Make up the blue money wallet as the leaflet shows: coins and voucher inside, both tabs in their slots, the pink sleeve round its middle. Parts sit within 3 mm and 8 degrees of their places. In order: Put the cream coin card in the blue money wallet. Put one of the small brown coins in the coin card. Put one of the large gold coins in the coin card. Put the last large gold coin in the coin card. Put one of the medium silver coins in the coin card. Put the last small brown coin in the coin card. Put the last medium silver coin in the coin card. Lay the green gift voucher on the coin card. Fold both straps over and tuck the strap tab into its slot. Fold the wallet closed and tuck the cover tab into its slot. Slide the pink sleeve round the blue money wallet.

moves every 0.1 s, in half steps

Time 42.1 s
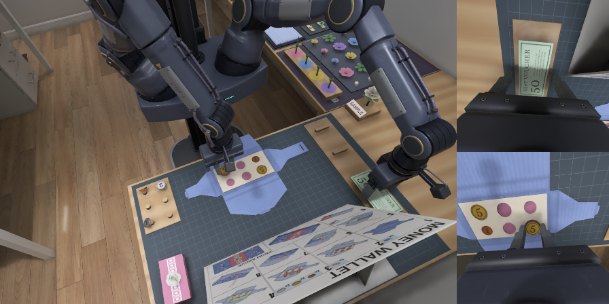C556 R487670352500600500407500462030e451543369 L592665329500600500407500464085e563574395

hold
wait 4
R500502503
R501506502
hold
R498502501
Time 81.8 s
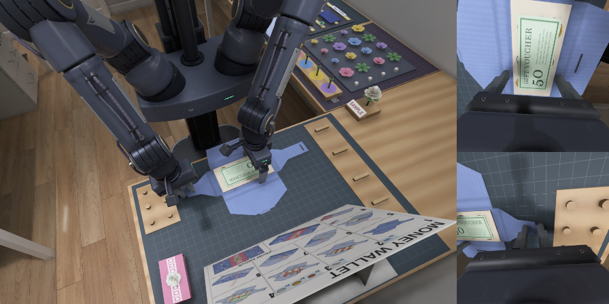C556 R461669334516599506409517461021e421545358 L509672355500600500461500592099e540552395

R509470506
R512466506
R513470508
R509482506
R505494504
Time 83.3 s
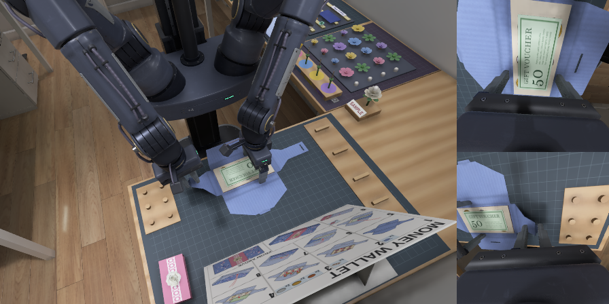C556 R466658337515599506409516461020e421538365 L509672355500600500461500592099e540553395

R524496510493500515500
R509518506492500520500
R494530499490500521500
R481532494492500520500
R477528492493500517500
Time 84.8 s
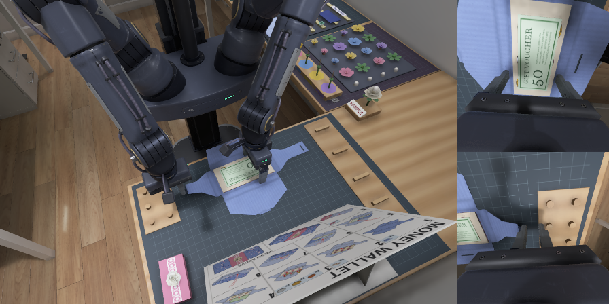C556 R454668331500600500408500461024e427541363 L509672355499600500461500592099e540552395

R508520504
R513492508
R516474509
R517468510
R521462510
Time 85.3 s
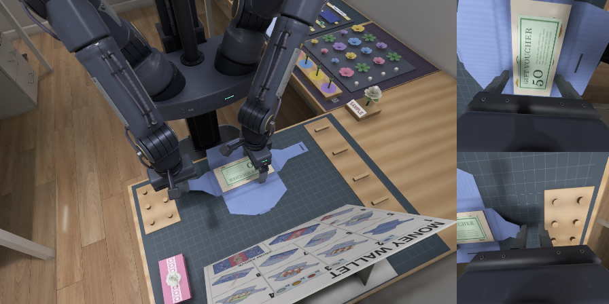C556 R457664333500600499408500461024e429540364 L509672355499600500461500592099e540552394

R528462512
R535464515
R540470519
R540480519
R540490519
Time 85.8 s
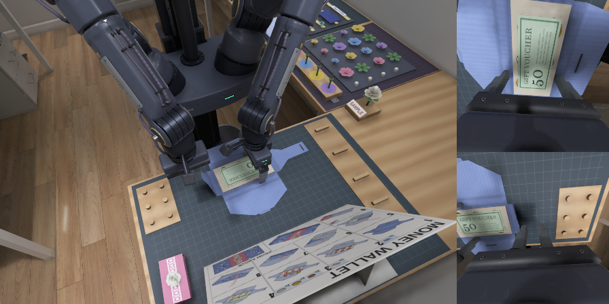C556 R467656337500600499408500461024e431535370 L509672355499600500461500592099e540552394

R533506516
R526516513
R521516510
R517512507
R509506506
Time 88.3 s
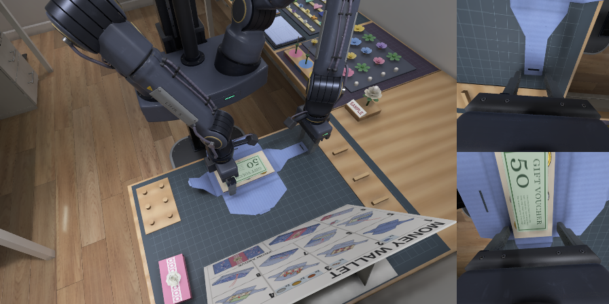C556 R487672346500600501540501408100e441550357 L551669373499600500461500592050e562547418

R498518501
R498512501
L500500500
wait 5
L497498500
hold
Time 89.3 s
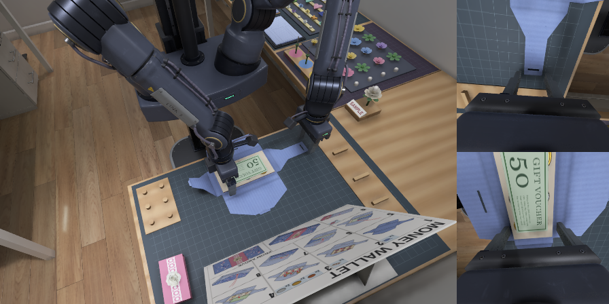C556 R487672346500600500540500408099e442551356 L551669373499600500461500592050e562547417

hold
hold
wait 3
L500512500502500499500
L501522502500500497487
L501516502
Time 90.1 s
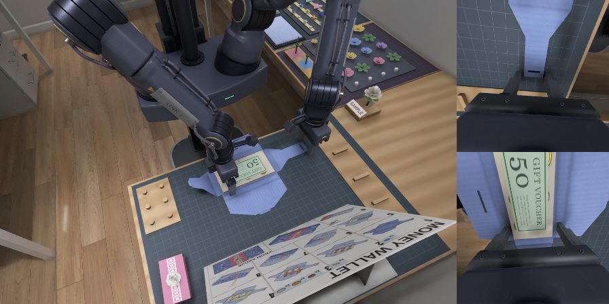C556 R487672346500600500540500408099e442551356 L552672373500600500461500592050e562548415

hold
hold
hold
hold
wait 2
L497484500500500500497
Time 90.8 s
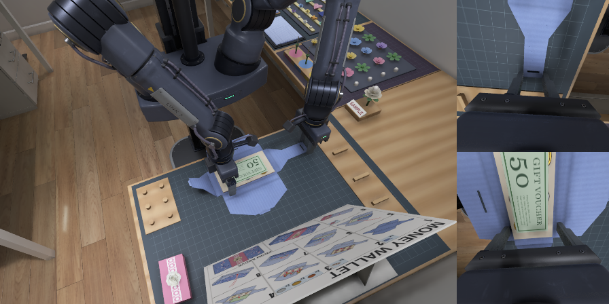C556 R487672346500600500539500408099e442551356 L552672373500600500461500592039e562549415

L494464499
L488448496
L481442494
L470440489
L460438484
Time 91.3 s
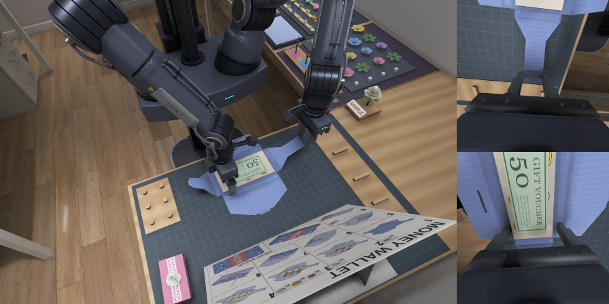C556 R487672346500600500539500408099e442551356 L549660372501600500461500592040e559542421

L446440479
L438448475
L432460472e481494491
L428472470
L428486470
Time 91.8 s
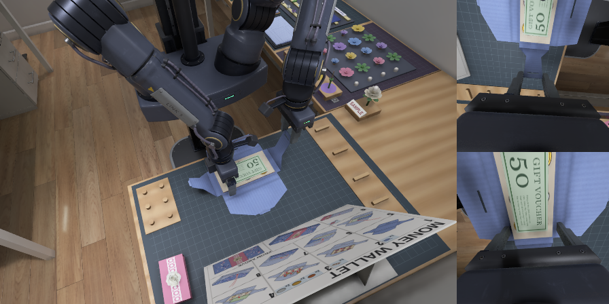C556 R487672346500600500539500408099e442551356 L532647365501600500461500592040e553538421

L432498472
L437506476
L446508479
L453506482497500510500
L456504482493500517500
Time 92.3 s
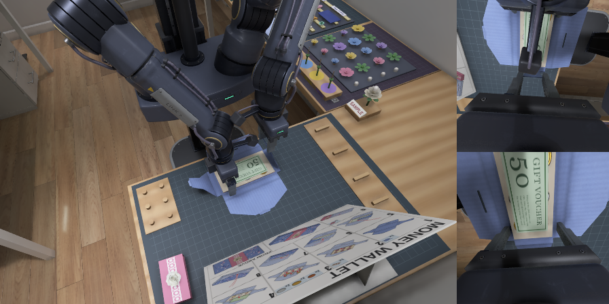C556 R487672346500600500539500408099e442551356 L517647358499600499461500592040e547540413

L460504484492500520500
L461506486492500520500
L464508486492500520500
L470508489493500517510
L484502494495500511500
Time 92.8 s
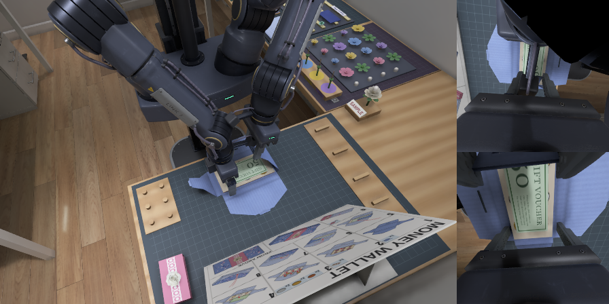C556 R487672346500600500539500408099e442551356 L507649354482598492461500592040e550543411

hold
hold
hold
hold
L498500501
L501498502498500501460
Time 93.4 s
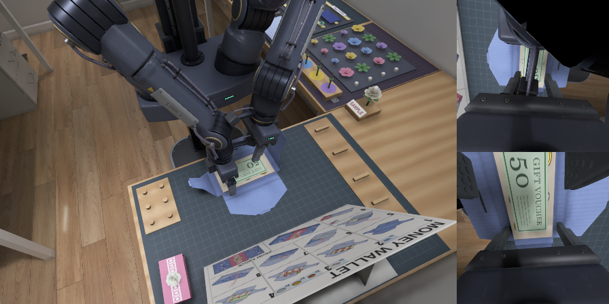C556 R487672346500600500539500408099e442551356 L506649354480598491461500592050e551543411

L516482509496500508460
L534462518494500516460
L558448528492500523500
L580446534490500524500
L599466543494500516461
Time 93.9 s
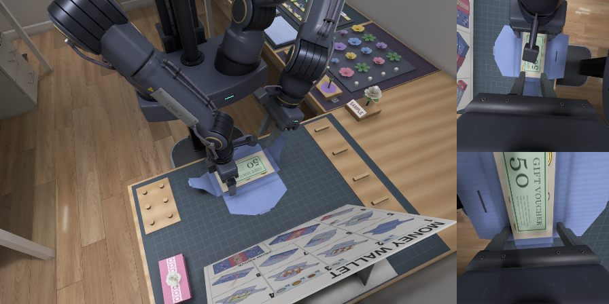C556 R487672346500600500539500408099e442551356 L519639359465592485461500592024e563541429

L605494546
L591532539
L566564527
L522586511
L485594496
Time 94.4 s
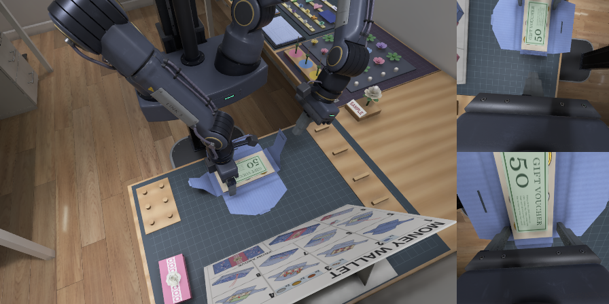C556 R487672346500600500539500408099e441551356 L539650368462591484461500592000e573547436

L464586486
L458572485
L465546488499500496500
L470526489501500494500
L473514490501500494500
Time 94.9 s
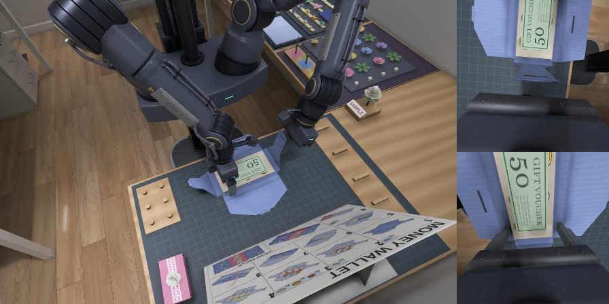C556 R487672346500600500539500408099e442551356 L530667364464592485461500592000e573555421

L476510490503500493500
L480504492507500485500
L481498494510500476500
L484494494510500473500
L484496494510500473500
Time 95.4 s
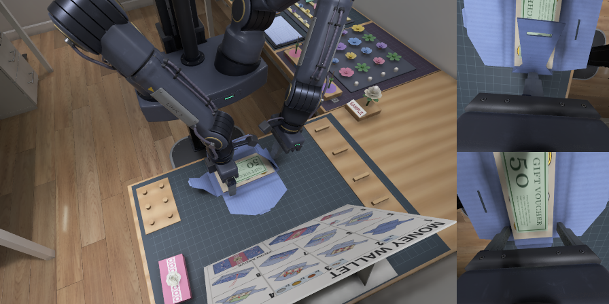C556 R487672346500600500539500408099e442551356 L525668362479597491461500592000e558549410

L485502493510500479500
L487506495505500487500
L493506497503500493500
L497504500
L498502501
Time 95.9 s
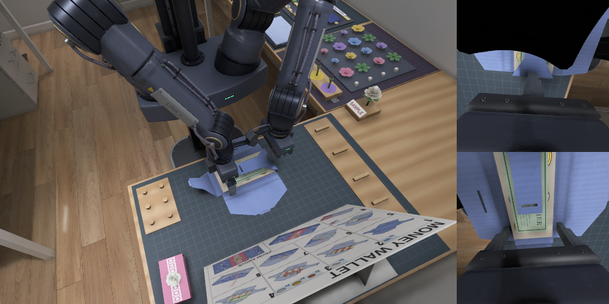C556 R487672346500600500539500408099e442551356 L522669360491600496461500592000e549547404

hold
hold
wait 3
L496502501
L494502499
L494502499
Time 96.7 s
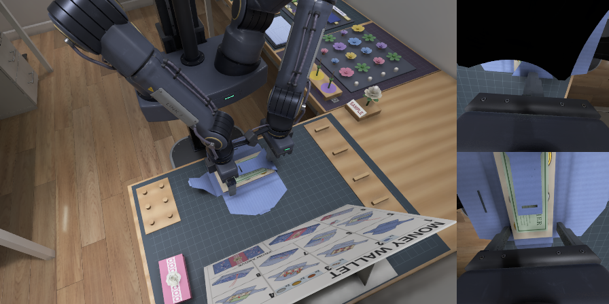C556 R487672346500600500539500408099e442551356 L522669360491600496461500592000e548547404

hold
hold
L498502501
hold
hold
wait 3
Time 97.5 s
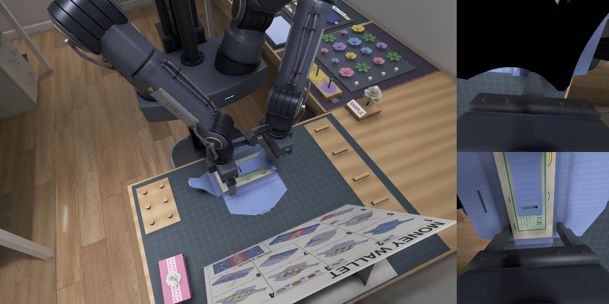C556 R487672346500600500539500408099e442551356 L522669360491600496461500592000e548547404

R496482501 L500504503
R494450499500502500460
R488424496502508499460 L501504502
R478422496506520498460
R470442492512550496460
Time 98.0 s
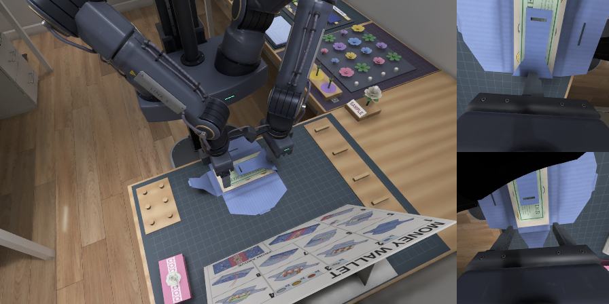C556 R485658345501600502533502405076e432543361 L522669360491600496461500592000e548547404

R466466490520578493460
R462482488524588493460
R457486484524592493473
R457488484524592493500
R457488484524592493500
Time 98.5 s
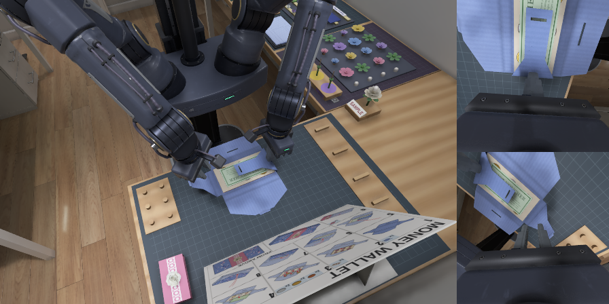C556 R474652341516597517453523415020e418540363 L522669360491600497461500592000e548547404

R460496484520582493500
R465506485515572494500
R471518486509558496500
R476526487504542499500
R485518493500522500500
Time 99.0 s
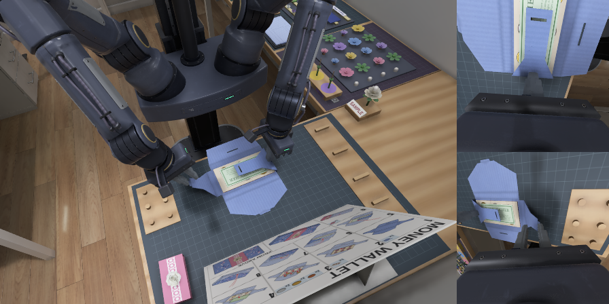C556 R465655336531594514414534461020e411540364 L522669360491600497461500592000e548547404

R494506499
R500500503500500500500
hold
hold
hold
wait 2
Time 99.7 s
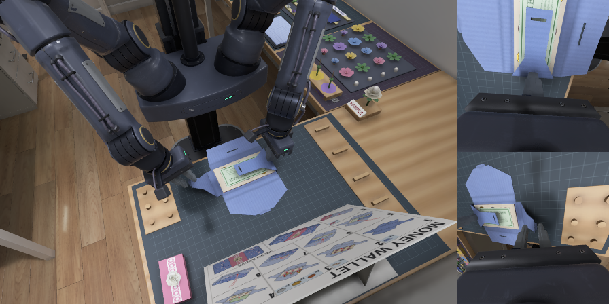C556 R464656336532594513413534464020e411540364 L522669360491600497461500592000e548547404

R505514504
R509530506
R510536508
R509532506500500503500
R505520504495500511500
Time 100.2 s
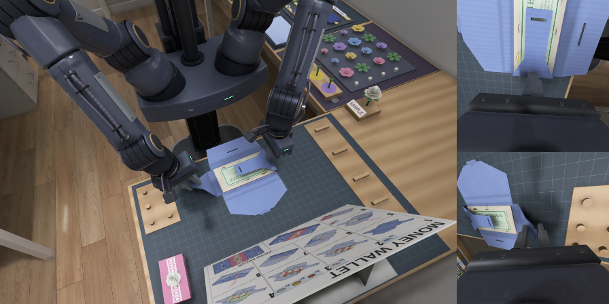C556 R466664337530595513413532464020e414544359 L522669360491600497461500592000e548547404

R498506501490498521500
R496498501490500527500
R494498499490500527500
R493500500488500525500
R494502499488500525500
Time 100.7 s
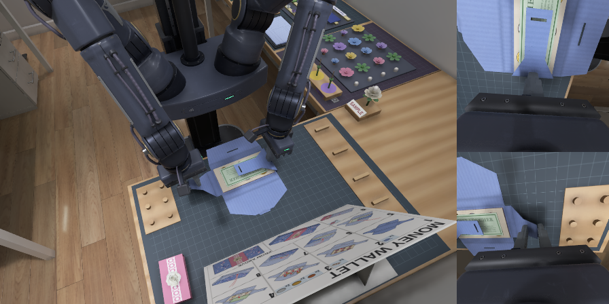C556 R465664337507600503408507461020e430539365 L522669360491600497461500592000e548547404

R494502499490500527500
R494500499490500527500
R494502499488500528500
R492506499488500525500
R492510499488500525500
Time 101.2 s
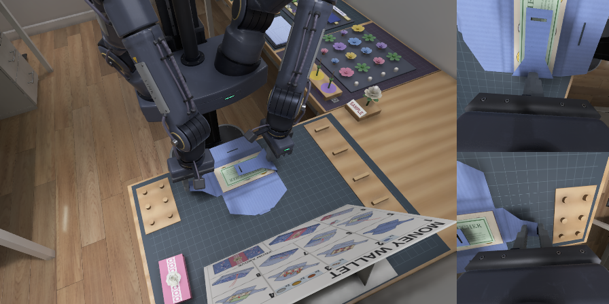C556 R464664336482598492410481462022e449539372 L522669360491600496461500592000e548547404

R492512499490500524500
R496508501494500516500
hold
hold
hold
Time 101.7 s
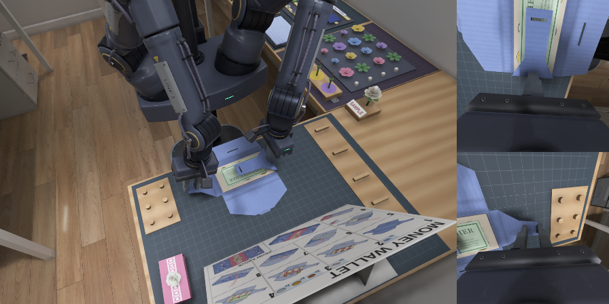C556 R463666336473595488412470463022e459542376 L522669360491600496461500592000e548547404

hold
hold
hold
R497500500
R496494501
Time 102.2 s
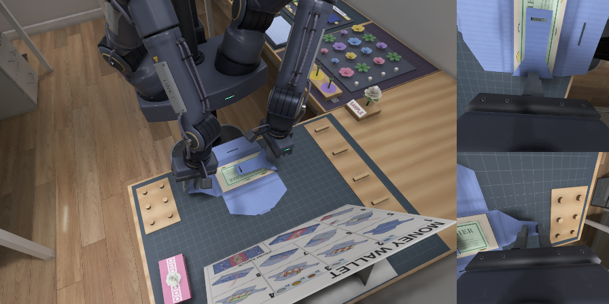C556 R463665335473596489412470463020e458542376 L522669360491600496461500592000e548547404

R502474503
R509454506500498500500
R512442506500494497500
R508442504502484496480
R496464498506458491500
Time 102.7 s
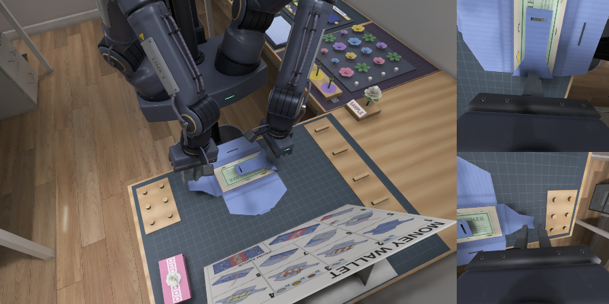C556 R465653336476596487415473454020e451535381 L522669360491600496461500592000e548547404

R487486492509430484500
R480496489511418480500
R480498489511416480500
R479498490511414480500
R477498492512414479500
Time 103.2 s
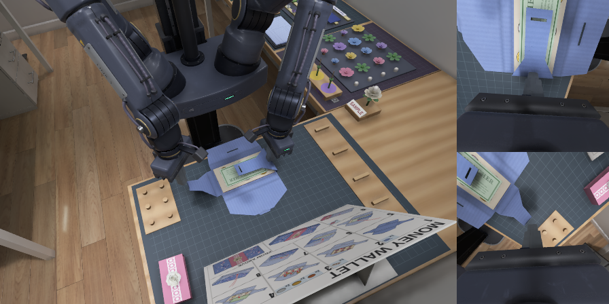C556 R460652333505599490471492405000e425532374 L522669360491600496461500592000e548547404

R478498493512416479500
R478500496510416479500
R482510498510422479500
R487522499508436480500
R501542504507462483500
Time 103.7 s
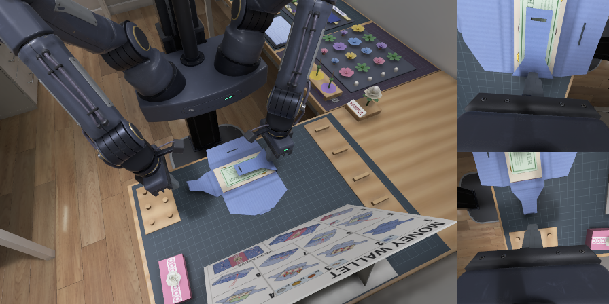C556 R455655332525596509537500407000e403541365 L522669360491600496461500592000e548547404

R511558509505486487500 L500504503
R516556509503498490500
R513544508503502490500
R508526504
R502508503
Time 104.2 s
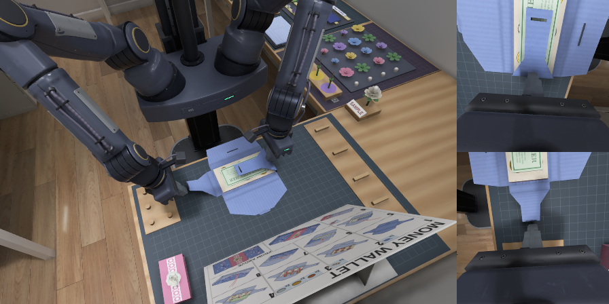C556 R458667333532594513539500408000e400551355 L522669360491600496461500592000e548547404

hold
hold
hold
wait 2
R515496507
R531494513501500502500
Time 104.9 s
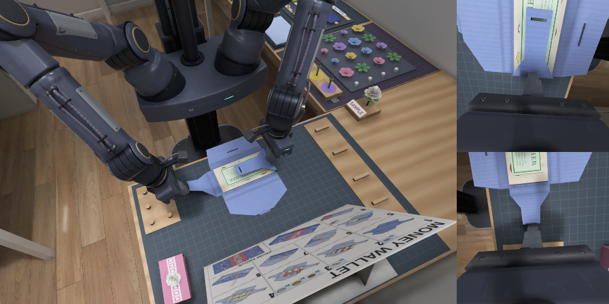C556 R459667334532594513539500408000e401551355 L522669360491600496461500592000e548547404

R539492517498500504500
R537492518496500508500
R538498520494498516500
R541508520491500526500
R536514516486500532500
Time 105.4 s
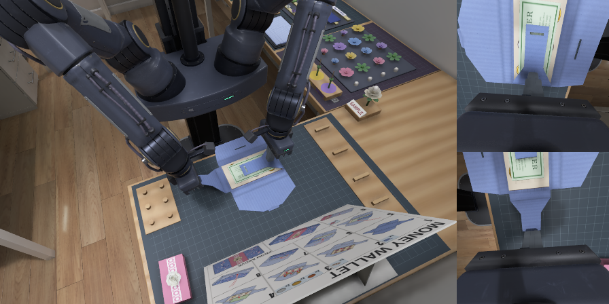C556 R471667339517598508539501408000e417546357 L522669360491600496461500592000e548547404

R528514515484500533500
R513506508490500521500
hold
hold
hold
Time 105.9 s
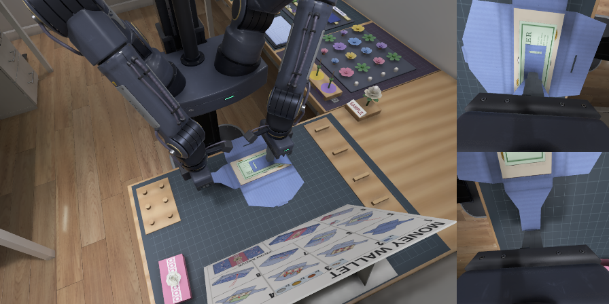C556 R473668340505600502539500408000e433544360 L522669360491600496461500592000e548548404

R501498502
hold
hold
hold
L498500501500500500540
L498500501500500500540
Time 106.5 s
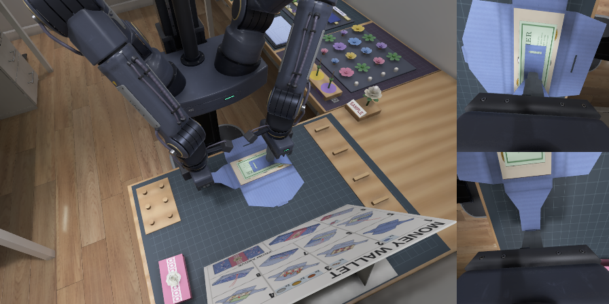C556 R473668340505600502539500408000e433544360 L522669360491600496461500592000e548548404

L500500503500500500540
L500500503498500501540
L501500502498500501540
L500500500500500500540
L500500500500500500540
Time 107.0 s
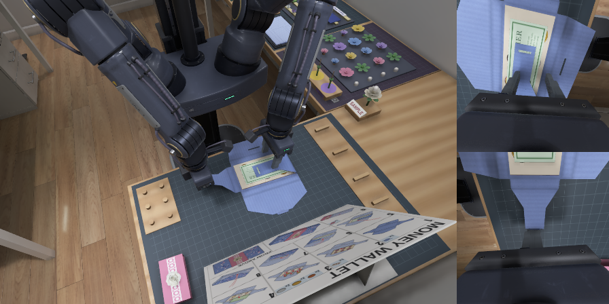C556 R473668340505600502539500408000e433544360 L522669360491599496461500592061e549548404

L498500501500500500540
L498500501500500500532
hold
hold
hold
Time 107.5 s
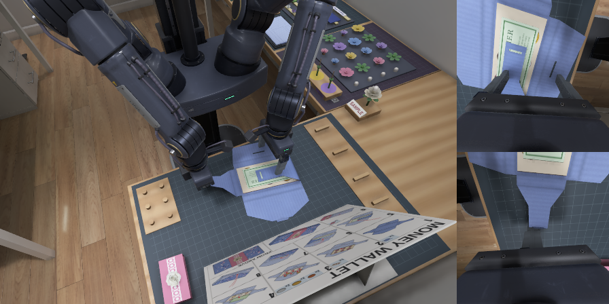C556 R473668340505600503539500408000e433544360 L522669360491599496461500592100e548548404

L501502502500500497500
R500496503503500490500 L504512502505500489500
R500492503508500480500 L506522505507500483500
R497490500510500476500 L506526505506500488500
R500490500510500476500 L506530505
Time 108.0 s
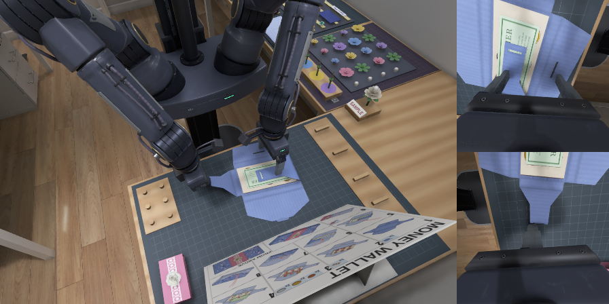C556 R473667340519598508539500408000e423545357 L522670360501600496462504592098e541546401

R503490500510500476500
R501490502508500477500
R500492500
R503496500502500496500
hold
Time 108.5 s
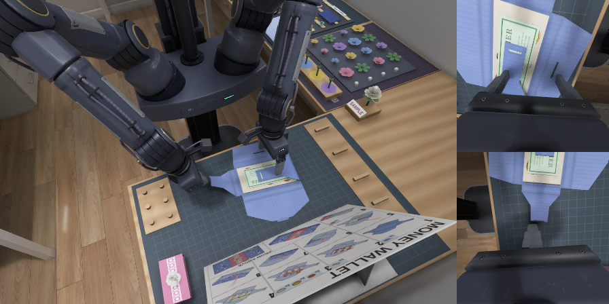C556 R473665340532594513539500408000e411549355 L522670360501600495462505592099e540546401

hold
hold
hold
R502500499
R503500498
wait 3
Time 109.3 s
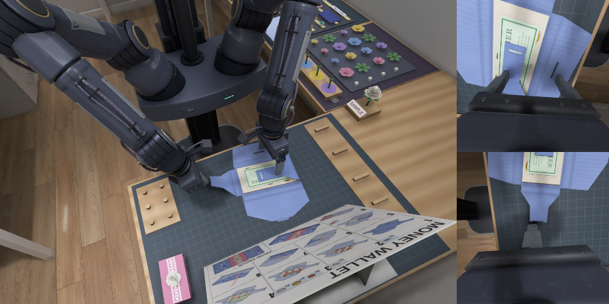C556 R473665340532594513539500408000e411549354 L522670360501600495462505592098e540546401

R507500495500512500500 L505520507510500503500
R511500492500522500500 L503516505507500503500
R511498492500522500500
R510496493500520500500 L502514503
R513490498500514500500
